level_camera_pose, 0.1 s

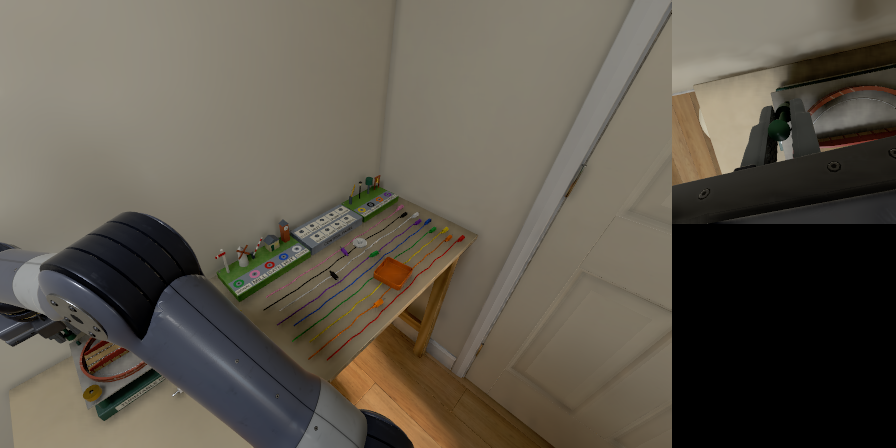R -534 539 335, -20 97 17, 66 0 75, 15. Base. Camera 1428, 0 62 79, 100 0 0
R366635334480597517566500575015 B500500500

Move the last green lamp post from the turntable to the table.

R366635332480597517566500575000
